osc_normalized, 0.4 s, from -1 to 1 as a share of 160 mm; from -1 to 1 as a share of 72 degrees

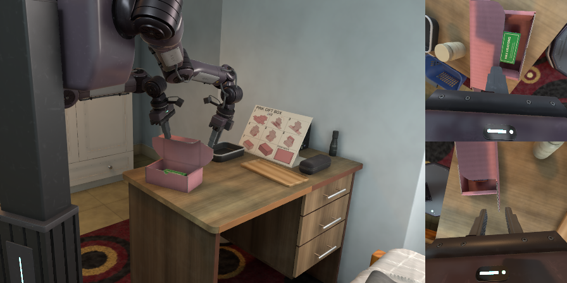R 595 -189 188, 1 31 -95, 100 -7 -1, 34. L 555 -9 201, 26 -11 -96, -96 7 -27, 0. Base. Camera -709 -655 610, 90 32 -29, 35 -94 4

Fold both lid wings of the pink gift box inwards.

[-0.002, 0.000, 0.001, 0.000, 0.000, 0.000, 0.38, 0.123, 0.393, 0.205, -0.064, 0.095, -0.005, 0.38, 0.000, 0.000, 0.000]
